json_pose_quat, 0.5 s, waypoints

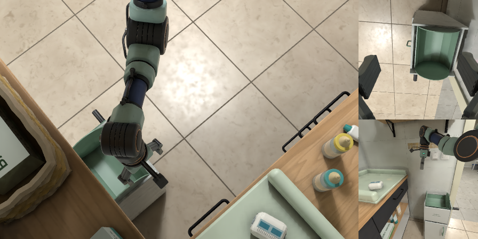R 339 -344 1013, 13 2 -99, 11 -99 -1, 96. Base. Camera 540 -368 2084, -21 16 -96, 65 76 -2
{"arm": {"position": [0.339, -0.344, 1.013], "rotation": [0.008, -0.996, -0.056, -0.065], "gripper": 0.096}, "base": [0.000, 0.000, 0.000]}

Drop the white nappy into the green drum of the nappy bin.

{"arm": {"position": [0.517, -0.262, 1.059], "rotation": [0.025, -0.983, -0.116, -0.143]}}
